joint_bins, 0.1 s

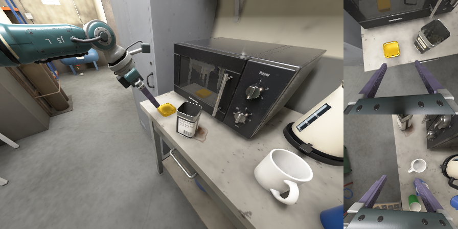R joints 82 15 -73 87 -95 97 -8, 351 -9 1144, -2 16 -99, 98 -19 -5, 80. L joints -22 50 21 100 -121 64 -13, 311 417 982, 46 -5 -89, -11 -99 0, 80. Torso joints 724. Camera 150 68 1218, 45 62 -64, 80 -59 0

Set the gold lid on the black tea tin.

128 128 128 128 128 128 128 255 138 123 120 113 124 118 124 255 128
